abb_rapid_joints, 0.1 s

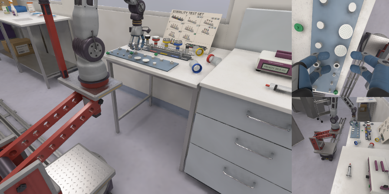R joints 7 4 135 0 41 157, 646 -42 946, 0 1 -100, -96 -26 0, 46, tips 19 -31 131, 18 31 130, -18 31 130, -18 -31 131. Torso joints 354. Base. Camera -240 -769 1316, 67 50 -55, 60 -80 0
MoveAbsJ [7.1,4.3,134.6,0.5,41.4,157.2], vmax, fine, tool0;
g_MoveTo 46.3;
Set_thumb [18.6,-31.3,130.8];
Set_index [18.4,30.9,130.4];
Set_middle [-18.4,31.4,130.3];
Set_ring [-18.4,-31.4,130.6];
Set_torso [353.8];
Set_base [0.0,0.0,0.0];

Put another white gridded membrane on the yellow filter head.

MoveAbsJ [7.0,8.2,136.6,-0.1,35.8,157.8], vmax, fine, tool0;
g_MoveTo 41.6;
Set_thumb [18.6,-29.9,130.8];
Set_index [18.4,29.0,129.9];
Set_middle [-18.4,29.5,129.8];
Set_ring [-18.4,-28.9,130.1];
